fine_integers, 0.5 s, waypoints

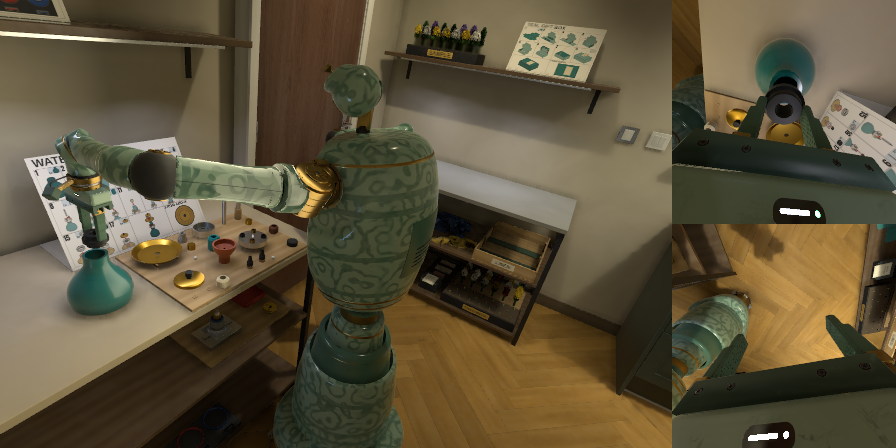R 192 -568 175, 0 0 -100, 0 -100 0, 110. L 521 504 203, 0 -1 -100, 100 5 0, 47. Base. Camera -384 918 716, 44 -78 -44, -83 -54 13
19163,-56806,17499,31415,-3,-13,11000,52098,50423,20297,21614,22695,-36,4712,0,0,0

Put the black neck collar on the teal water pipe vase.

19149,-56833,17479,31417,-1,-7,11000,52157,51254,19116,21282,23015,49,3709,9,-20,-1
